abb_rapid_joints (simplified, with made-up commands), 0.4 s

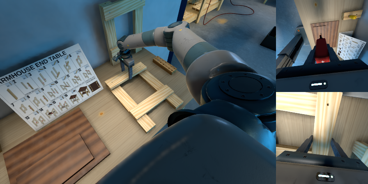R joints 69 45 -98 61 -92 63 -70, 673 -454 64, 0 1 -100, 100 -5 0, 77. L joints 107 76 -85 113 117 -97 -48, 471 393 509, 0 -31 -95, 100 0 0, 42. Torso joints 804. Base. Head -42 54. Camera 111 -48 799, 43 -39 -81, -68 -74 0
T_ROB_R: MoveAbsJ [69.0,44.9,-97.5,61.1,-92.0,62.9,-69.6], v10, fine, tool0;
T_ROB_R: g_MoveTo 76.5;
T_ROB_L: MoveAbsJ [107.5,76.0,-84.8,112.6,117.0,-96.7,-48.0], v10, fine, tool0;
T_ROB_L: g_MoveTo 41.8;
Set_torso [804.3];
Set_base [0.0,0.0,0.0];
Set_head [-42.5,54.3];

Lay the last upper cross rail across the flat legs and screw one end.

T_ROB_R: MoveAbsJ [67.5,42.8,-97.2,57.0,-91.7,61.6,-71.5], v50, fine, tool0;
T_ROB_R: g_MoveTo 66.5;
T_ROB_L: MoveAbsJ [107.5,76.0,-84.8,112.6,117.1,-96.8,-48.0], v10, fine, tool0;
T_ROB_L: g_MoveTo 31.6;
Set_base [-0.1,0.0,0.0];
